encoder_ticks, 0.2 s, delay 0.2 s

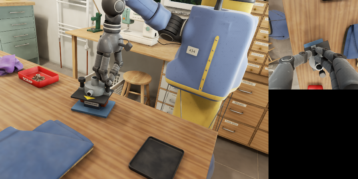R joints 128 36 -114 109 -81 28 161, 708 -189 949, 0 -1 -100, 100 -4 0, 8, tips 0 -16 176, 15 16 179, -15 14 178. Torso joints 459. Camera 1272 257 1285, -77 -45 -46, -55 83 11
3508,2456,753,3293,1132,2371,3885,8,0,-16,176,15,16,179,-15,14,178,459

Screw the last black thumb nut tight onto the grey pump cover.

3529,2450,726,3293,1152,2383,3440,8,0,-16,176,15,15,179,-15,15,177,459
